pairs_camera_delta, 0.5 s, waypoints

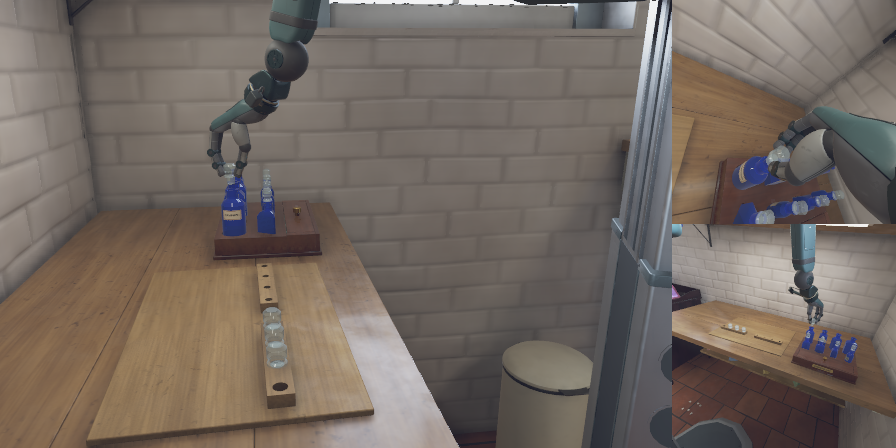R -201 -104 1049, -4 95 30, -89 -17 43, 16, tips 15 31 124, 24 62 125, 6 61 125. Camera 1159, 0 -96 -28

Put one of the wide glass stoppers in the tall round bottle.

position x=+1 y=+5 z=+2 rotation rx=+0.1 ry=+0.0 rz=+0.2 grip=-16 thumb thumb_x=+2 thumb_y=+17 thumb_z=-5 index index_x=-1 index_y=-8 index_z=-3 middle middle_x=+0 middle_y=-9 middle_z=-4
